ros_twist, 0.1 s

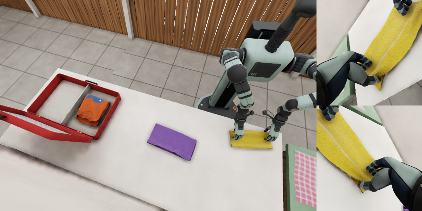R 458 -93 28, -5 1 -100, 99 14 -5, 42, tips 13 12 105, 18 66 106, 3 67 106, -11 65 103. L 446 100 28, -4 0 -100, -99 10 4, 42, tips 13 -12 105, 17 -67 106, 3 -66 106, -12 -66 104. Base. Camera 886 -561 1082, -48 -6 -87, -12 99 0

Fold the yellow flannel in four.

right_twist: {linear: {x: -0.007, y: -0.007, z: 0.002}, angular: {x: 0.00, y: 0.00, z: 0.00}}
right_gripper: {position: 0.051}
right_thumb: {thumb_x: 0.000, thumb_y: 0.000, thumb_z: 0.000}
right_index: {index_x: 0.000, index_y: 0.000, index_z: 0.000}
right_middle: {middle_x: 0.000, middle_y: 0.000, middle_z: 0.000}
right_ring: {ring_x: 0.000, ring_y: 0.000, ring_z: 0.000}
left_twist: {linear: {x: -0.012, y: 0.000, z: 0.011}, angular: {x: 0.04, y: 0.13, z: 0.00}}
left_gripper: {position: 0.051}
left_thumb: {thumb_x: 0.000, thumb_y: 0.000, thumb_z: 0.000}
left_index: {index_x: 0.000, index_y: 0.000, index_z: 0.000}
left_middle: {middle_x: 0.000, middle_y: 0.000, middle_z: 0.000}
left_ring: {ring_x: -0.007, ring_y: -0.014, ring_z: -0.003}
cmd_vel: {linear: {x: 0.000, y: 0.000}, angular: {z: 0.00}}
